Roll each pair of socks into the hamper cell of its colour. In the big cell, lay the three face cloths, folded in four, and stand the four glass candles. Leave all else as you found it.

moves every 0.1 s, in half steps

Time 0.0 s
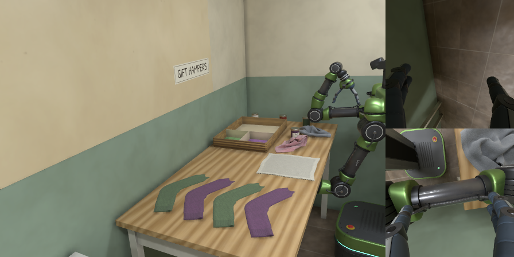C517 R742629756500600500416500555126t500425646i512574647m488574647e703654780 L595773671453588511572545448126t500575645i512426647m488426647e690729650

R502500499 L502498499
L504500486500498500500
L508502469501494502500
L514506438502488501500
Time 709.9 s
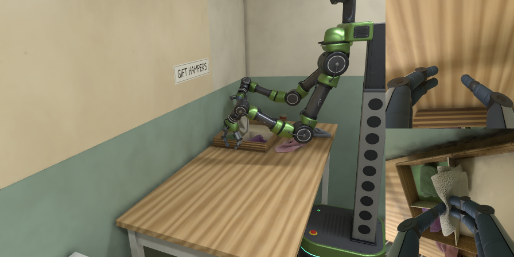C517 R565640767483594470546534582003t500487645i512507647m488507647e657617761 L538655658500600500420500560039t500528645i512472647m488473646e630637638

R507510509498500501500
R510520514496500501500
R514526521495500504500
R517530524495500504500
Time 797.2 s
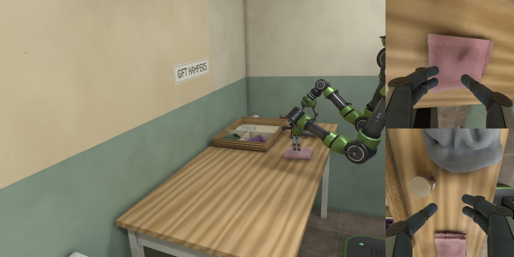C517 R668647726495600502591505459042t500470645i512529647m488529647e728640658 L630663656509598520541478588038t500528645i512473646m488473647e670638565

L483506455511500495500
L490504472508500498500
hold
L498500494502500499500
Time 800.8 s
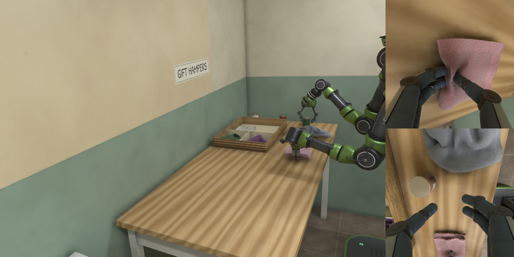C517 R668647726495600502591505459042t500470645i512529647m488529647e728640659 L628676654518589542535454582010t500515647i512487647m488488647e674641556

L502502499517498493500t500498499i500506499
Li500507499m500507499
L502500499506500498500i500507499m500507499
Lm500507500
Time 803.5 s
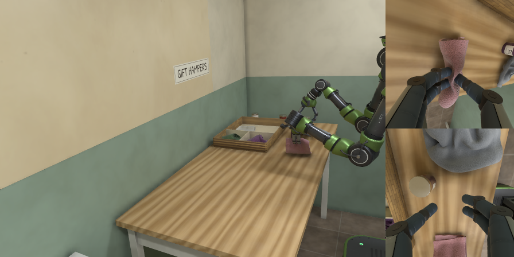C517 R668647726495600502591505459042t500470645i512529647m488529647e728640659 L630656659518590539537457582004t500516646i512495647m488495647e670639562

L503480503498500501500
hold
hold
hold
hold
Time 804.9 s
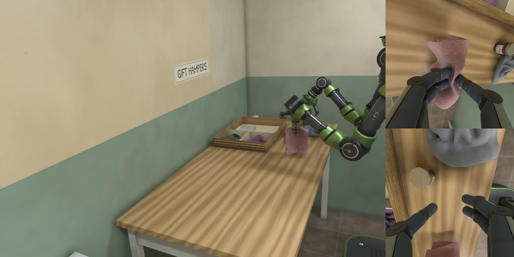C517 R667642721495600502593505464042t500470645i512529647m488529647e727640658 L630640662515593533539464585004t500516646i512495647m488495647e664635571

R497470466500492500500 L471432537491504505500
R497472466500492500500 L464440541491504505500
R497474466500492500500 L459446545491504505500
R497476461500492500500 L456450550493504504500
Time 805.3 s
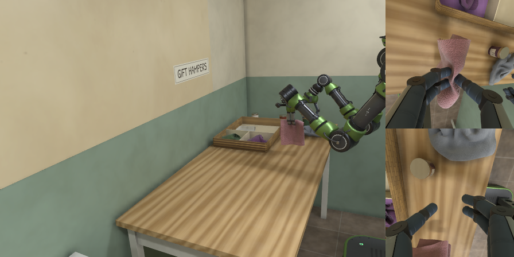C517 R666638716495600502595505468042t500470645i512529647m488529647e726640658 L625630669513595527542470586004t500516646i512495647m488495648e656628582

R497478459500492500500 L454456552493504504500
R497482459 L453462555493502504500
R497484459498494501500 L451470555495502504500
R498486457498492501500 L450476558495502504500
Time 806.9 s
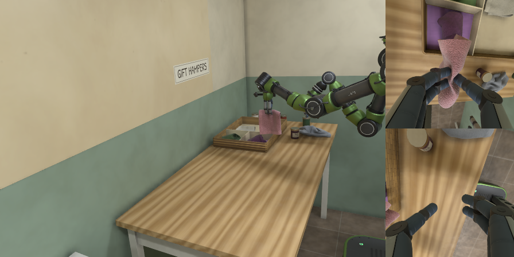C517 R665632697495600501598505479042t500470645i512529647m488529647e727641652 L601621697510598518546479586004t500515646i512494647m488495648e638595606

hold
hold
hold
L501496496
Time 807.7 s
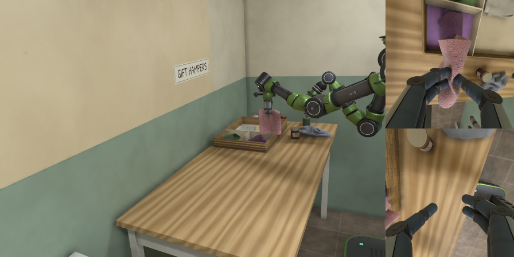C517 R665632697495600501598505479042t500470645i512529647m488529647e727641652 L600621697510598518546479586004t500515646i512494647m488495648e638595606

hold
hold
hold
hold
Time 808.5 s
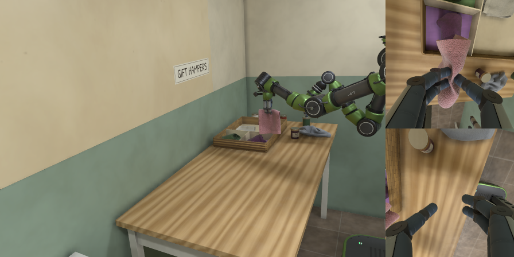C517 R664632699495600502598505479042t500470645i512529647m488529647e726641656 L600621699510598519546479586004t500515646i512494647m488495648e638595609

B519471500
B523465500
B526460499
B529455499
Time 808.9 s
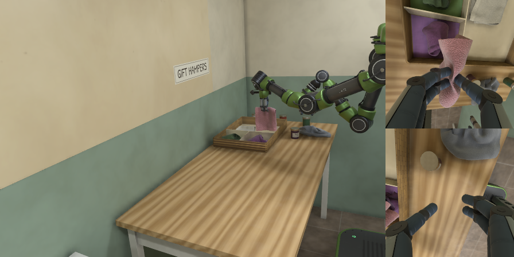C517 R663632718495600501598505479042t500470645i512529647m488529647e725641673 L598621718510598518546479586004t500515646i512494647m488495648e636595627

B532451500
B535448500
R500500500 B537445499
B538443499
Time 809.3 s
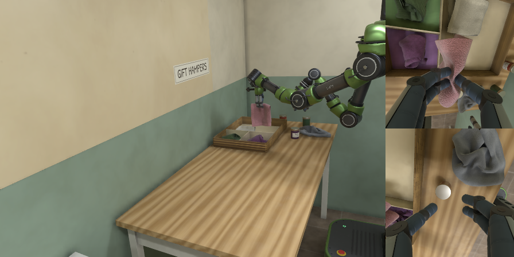C517 R661632745495600501598505479042t500470645i512529647m488529647e723641700 L596621745510598518546479586004t500515646i512494647m488495648e634595654

B538442500
B538442500
B538443499
B536445499
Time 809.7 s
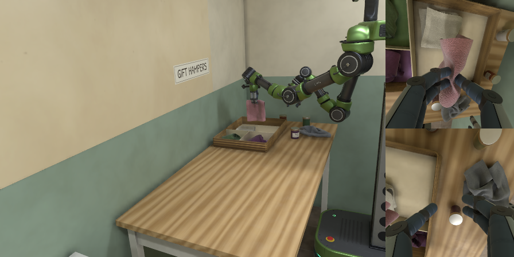C517 R658632776495600501598505479042t500470645i512529647m488529647e720641731 L594621776510598518546479586004t500515646i512494647m488495648e632595685

B534447500
B532451500
B530456500
B526461499
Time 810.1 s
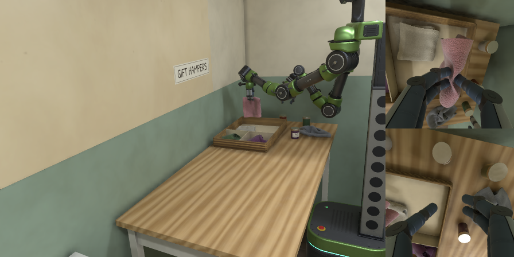C517 R656632802495600501598505479042t500470645i512529647m488529647e718641756 L592621802510598518546479586004t500515646i512494647m488495648e629595710

B522466499
B518472500
B514479500
B509486500
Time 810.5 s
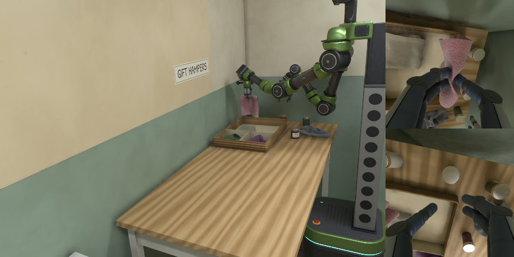C517 R655632817495600501598505479042t500470645i512529647m488529647e717641771 L591621817510598518546479586004t500515646i512494647m488495648e628595726

B504494500
hold
hold
hold
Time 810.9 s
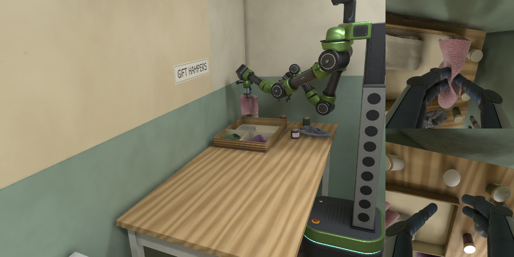C517 R655632818495600501598505479042t500470645i512529647m488529647e717641773 L591621818510598518546479586004t500515646i512494647m488495648e628595727

hold
hold
hold
hold
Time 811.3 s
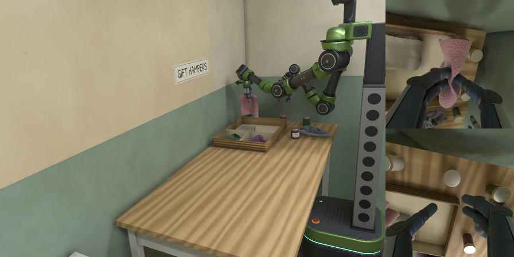C517 R655632818495600501598505479042t500470645i512529647m488529647e717641773 L591621819510598518546479586004t500515646i512494647m488495648e628595728

hold
hold
hold
hold
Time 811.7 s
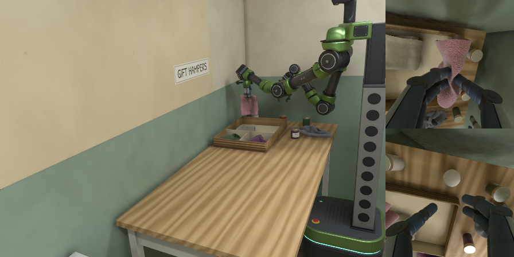C517 R655632818495600501598505479042t500470645i512529647m488529647e717641773 L591621818510598518546479586004t500515646i512494647m488495648e628595728

hold
hold
hold
hold
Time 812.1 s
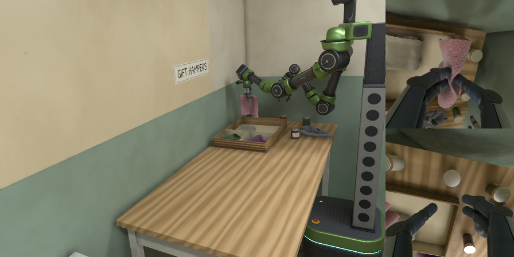C517 R655632818495600501598505479042t500470645i512529647m488529647e717641773 L591621819510598518546479586004t500515646i512494647m488495648e628595728

hold
hold
hold
hold
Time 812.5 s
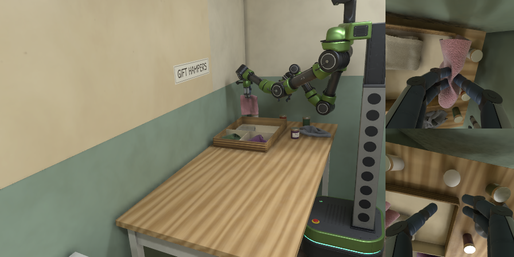C517 R655632818495600501598505479042t500470645i512529647m488529647e717641773 L591621819510598518546479586004t500515646i512494647m488495648e628595728

hold
hold
hold
hold
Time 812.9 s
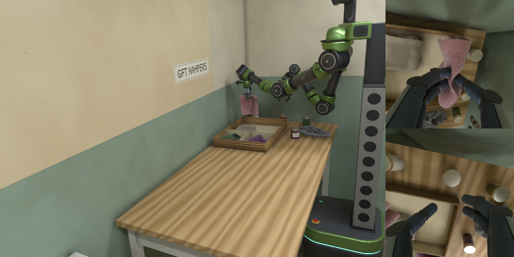C517 R655632818495600501598505479042t500470645i512529647m488529647e717641773 L591621819510598518546479586004t500515646i512494647m488495648e628595728

hold
hold
hold
hold
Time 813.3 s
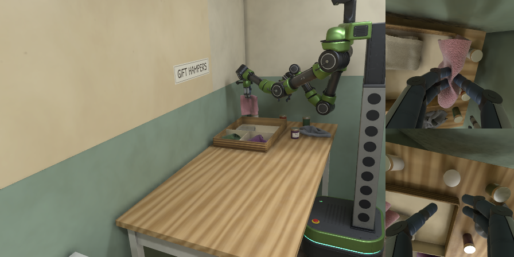C517 R655632818495600501598505479042t500470645i512529647m488529647e717641773 L591621819510598518546479586004t500515646i512494647m488495648e628595728

hold
hold
hold
hold
L502504493502500499500
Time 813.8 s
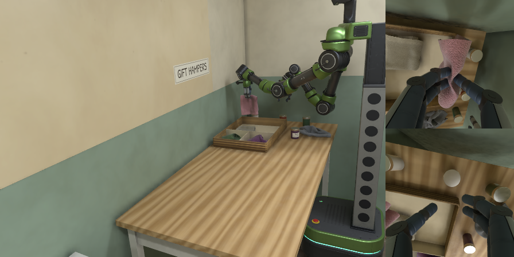C517 R655632818495600501598505479042t500470645i512529647m488529647e717641773 L591621819510598518546479586004t500515646i512494647m488495648e628595728

L503510489
L504518484504500499500
L503526481505500496500
L505532480507500496500
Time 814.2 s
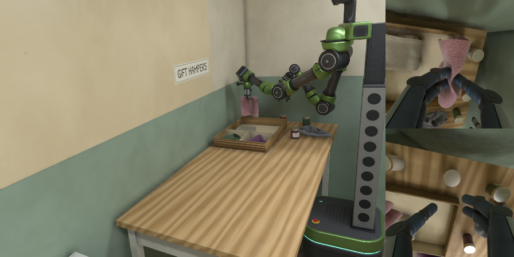C517 R655632818495600501598505479042t500470645i512529647m488529647e717641773 L591624817511597520546477586004t500515646i512494647m488495648e629598726

L505532482507500496500
L504536484507500496500
L503536489
L504538491506502498500
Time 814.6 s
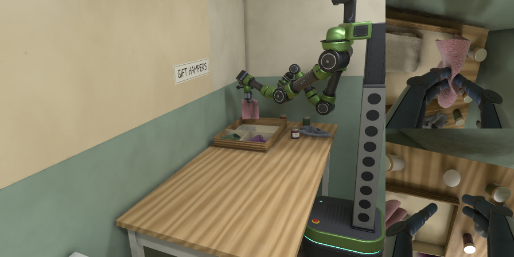C517 R655632818495600501598505479042t500470645i512529647m488529647e717641773 L591630815513596523545473585004t500515646i512494647m488495648e630603722

L503538495506500498500
L503540497506500498500
L504538499505500496500
L507534504505500496500
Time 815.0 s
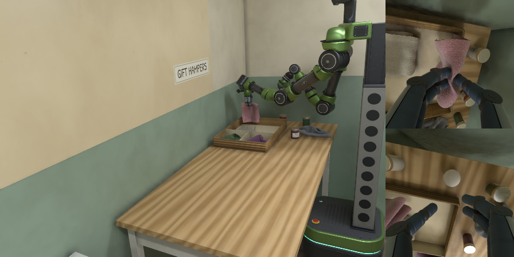C517 R655632818495600501598505479042t500470645i512529647m488529647e717641773 L592636815514596526545470584004t500515646i512494647m488495648e630606720

L510532512
L514528519504500499500
L515522525504500499500
L516516527504500499500
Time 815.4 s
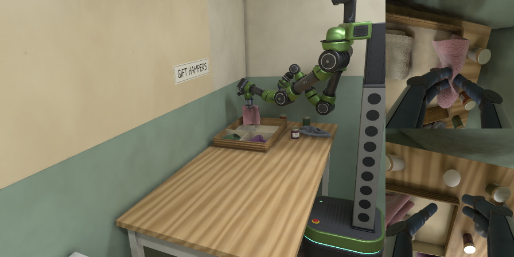C517 R655632818495600501598505479042t500470645i512529647m488529647e717641773 L593641818515595528545468584004t500515646i512494647m488495648e631606721

L516510529504500499500
L517506524504500499500
L514502519
L510500512
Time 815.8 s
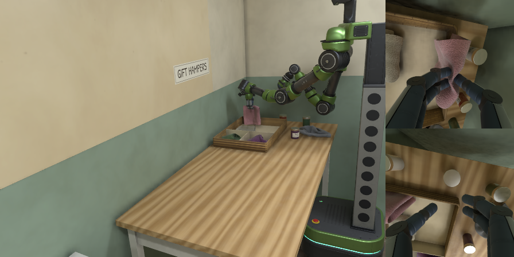C517 R655632818495600501598505479042t500470645i512529647m488529647e717641773 L596643822516594529544466583004t500515646i512494647m488495647e632605723

hold
L502498499502500499500
hold
hold
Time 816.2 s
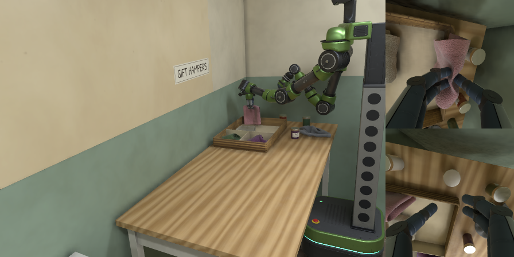C517 R655632818495600501598505479042t500470645i512529647m488529647e717641773 L596643823516594530544466583004t500515646i512494647m488495647e632604723

hold
L501498498
hold
hold
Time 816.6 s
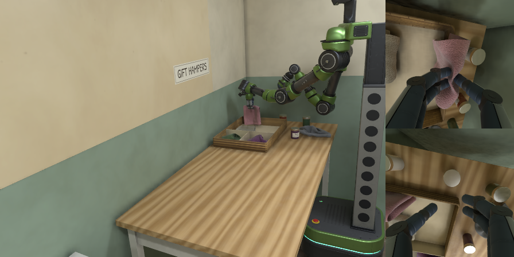C517 R655632818495600501598505479042t500470645i512529647m488529647e717641773 L596643823516594530544466583004t500515646i512494647m488495647e632604723

hold
hold
L500504494502500499500
L498510492504500499500
L494520487505500496500
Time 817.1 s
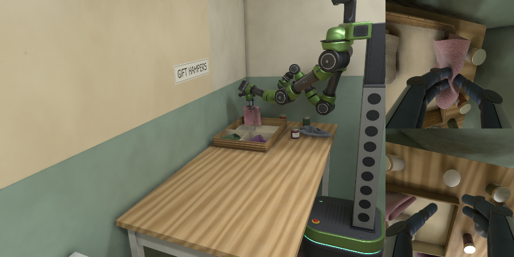C517 R655632818495600501598505479042t500470645i512529647m488529647e717641773 L596644823517594531544465582004t500515646i512494647m488495647e632605723

L493526483507502496500
L490530480507502496500
L490530478507500496500
L489530476508500498500
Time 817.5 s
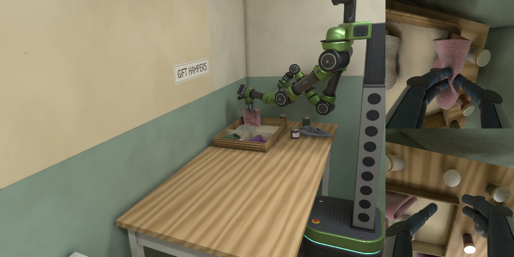C517 R655632818495600501598505479042t500470645i512529647m488529647e717641773 L595649820519592534544461581004t500515646i512495647m488495647e631607720

L489530474508500498500
L489530474
L489530474505500496500
L489530474505500496500
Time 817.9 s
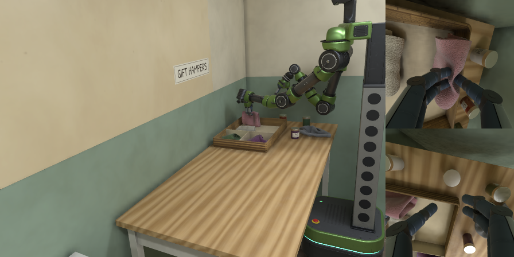C517 R655632818495600501598505479042t500470645i512529647m488529647e717641773 L593654817520591537543458580004t500516646i512495647m488495647e631610717

L487530475
L487530475506500498500
L487528475
L489528474
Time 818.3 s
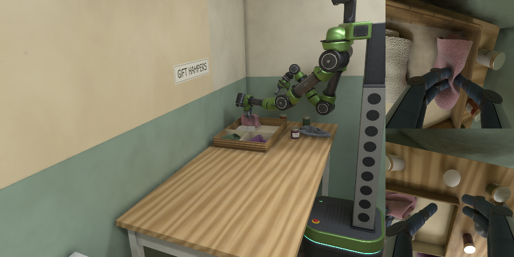C517 R655632818495600501598505479042t500470645i512529647m488529647e717641773 L590659813521589540543455579004t500516646i512495647m488495647e630611714

L486528473
L486528473
L486526473
L489526474
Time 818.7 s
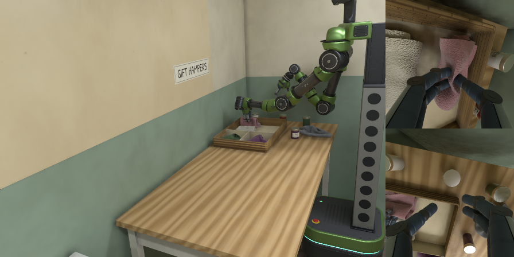C517 R655632818495600501598505479042t500470645i512529647m488529647e717641773 L588664809521589540542455578004t500516646i512495647m488495647e629612712

L488526472
L488526472
L488526472
L489522476
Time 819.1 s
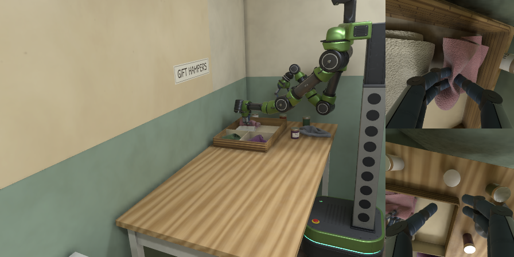C517 R655632818495600501598505479042t500470645i512529647m488529647e717641773 L586668805521589540542455578004t500516646i512495647m488495647e629613710

L493518481
L496510487
hold
hold
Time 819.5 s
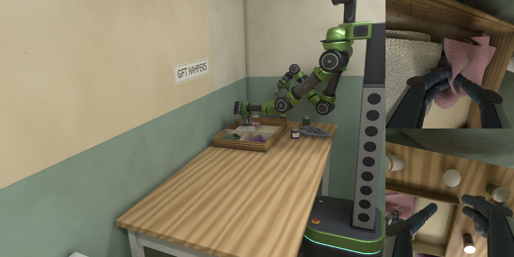C517 R655632818495600501598505479042t500470645i512529647m488529647e717641773 L585670804521589540542455578004t500516646i512495647m488495647e628614709

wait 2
L499500496498500501500
L499504496494500502500
L498510492491500505500
L497514490488500508500
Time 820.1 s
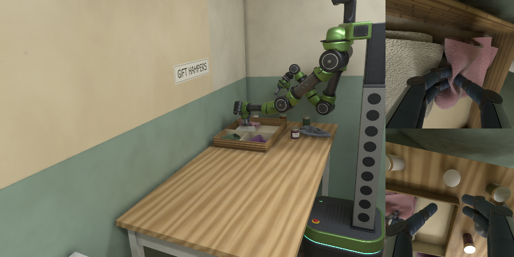C517 R655632818495600501598505479042t500470645i512529647m488529647e717641773 L584671803520590538543457579004t500516646i512495647m488495647e628613710

L494514487486500508500
L494510485488500508500
L493508481489500505500
L492506477493500504500
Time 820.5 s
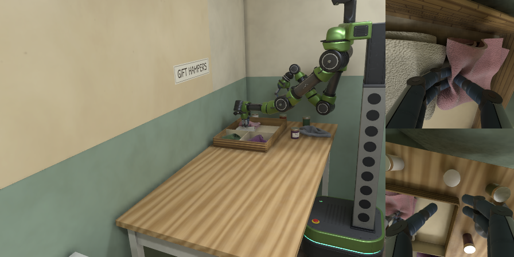C517 R655632818495600501598505479042t500470645i512529647m488529647e717641773 L583673801517593532544464582004t500515646i512495647m488495647e628613710

L489502476493500504500
L489500476
L490500480494500502500
L493500483
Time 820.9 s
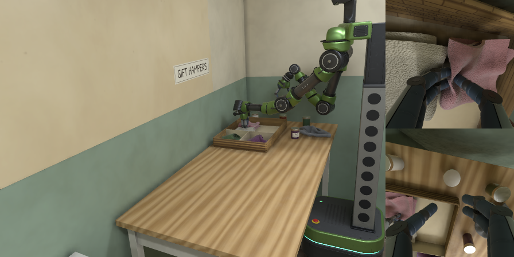C517 R655632818495600501598505479042t500470645i512529647m488529647e717641773 L581674798515595528545468583004t500515646i512494647m488495648e628613709

hold
hold
hold
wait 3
L501498498504500499500t500484493i500511495m500513494
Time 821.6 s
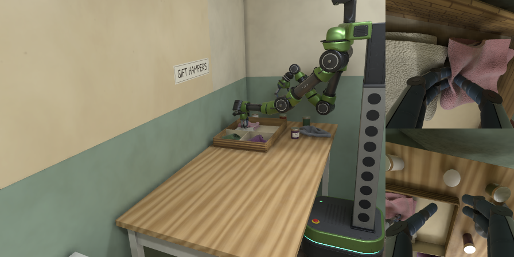C517 R655632818495600501598505479042t500470645i512529647m488529647e717641773 L581673797515595527545469584004t500515646i512494647m488495648e628613709

L501496498508500498500t500495497i500498498m500499497
L501494498511500495500t500507499i500485499m500485499
L501492498513500494500t500512500i500481500m500482499
L501492498515500494500t500513501i500481500m500481500
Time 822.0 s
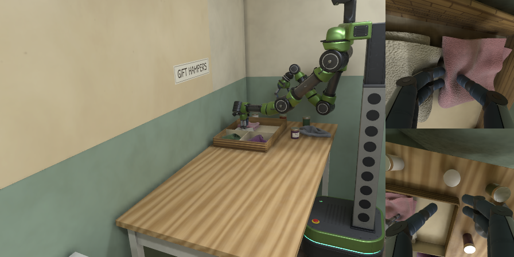C517 R655632818495600501598505479042t500470645i512529647m488529647e717641773 L581673797518593533544463582025t500523645i512480646m488481646e627614708

L502492499513500494500i500489500m500484499
L502492499511500495500t500502500i500496500m500488499
L502492501509500495500
L502492501i500501500m500496500
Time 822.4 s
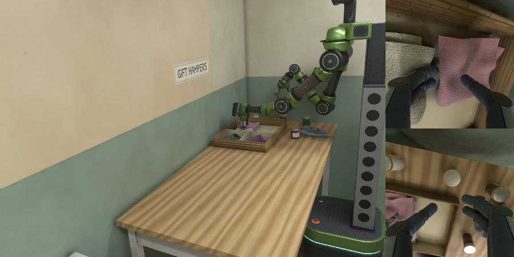C517 R655632818495600501598505479042t500470645i512529647m488529647e717641773 L581672797520590538543457579040t500528645i512473646m488468645e627615707

L505492503m500499501
L505490505m500501501
L505490505m500503501
L505488505498500501500m500505500
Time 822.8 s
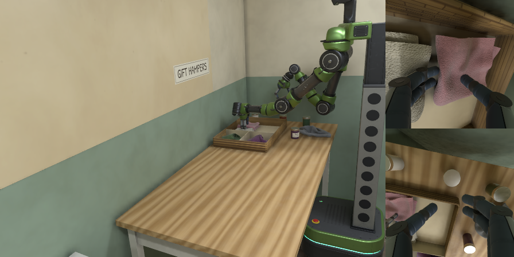C517 R655632818495600501598505479042t500470645i512529647m488529647e717641773 L581671798521590539543456579039t500527645i512474646m488470646e627615707

L505486505496500501500m500505500
L505482505495500504500
L505478505495500504500
L503470503493500504500
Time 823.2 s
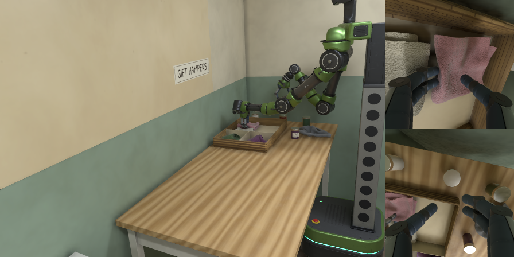C517 R655632818495600501598505479042t500470645i512529647m488529647e717641773 L582668799519591536543459580037t500527645i512474646m488474646e628615708

L502462501491500505500
L502450501491500505500
L502438501489500505500
L502426501488500508500
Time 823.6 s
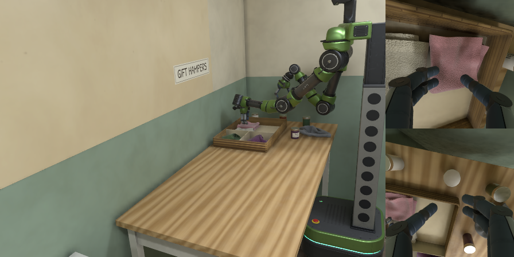C517 R655632818495600501598505479042t500470645i512529647m488529647e717641773 L582660800517593531544464582037t500527645i512474646m488474646e628614709

L502416501486500508500
L502414501486500508500
L504420499487500506500
L504444499
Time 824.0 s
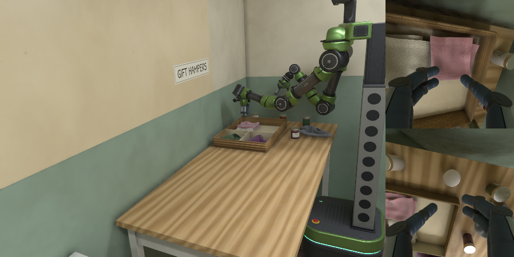C517 R655632818495600501598505479042t500470645i512529647m488529647e717641773 L582648800513596524546473585036t500527645i512474646m488474646e628612711

hold
L501486498
hold
hold
hold
